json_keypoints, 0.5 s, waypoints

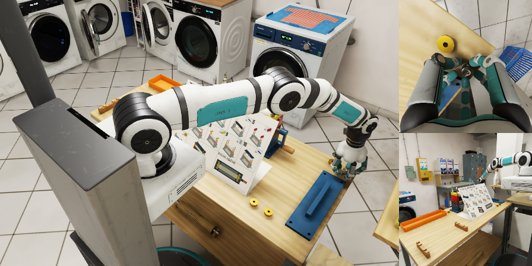R 698 -370 29, 7 -7 -99, -37 -93 4, 36, tips 0 -26 147, 25 -8 147, 15 21 147, -16 21 147, -25 -8 146. Base. Camera -221 -429 879, 56 50 -67, 66 -75 -1
{"arm": {"points": [689.8, -361.3, 148.2, 708.8, -344.3, 27.6, 688.1, -396.4, 30.0], "thumb": [0.0, -26.0, 146.7], "index": [24.5, -7.7, 146.9], "middle": [15.4, 20.9, 146.8], "ring": [-15.6, 21.0, 146.8], "little": [-24.7, -7.7, 146.4]}, "base": [0.0, 0.0, 0.000]}

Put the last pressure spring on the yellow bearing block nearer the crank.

{"arm": {"points": [689.5, -361.1, 138.1, 708.0, -346.8, 17.7, 688.9, -393.8, 19.9], "thumb": [0.0, -22.5, 146.8], "index": [21.0, -6.2, 146.9], "middle": [13.4, 17.9, 146.8], "ring": [-13.1, 18.0, 146.8], "little": [-22.2, -7.2, 146.4]}, "base": [0.0, 0.2, 0.000]}
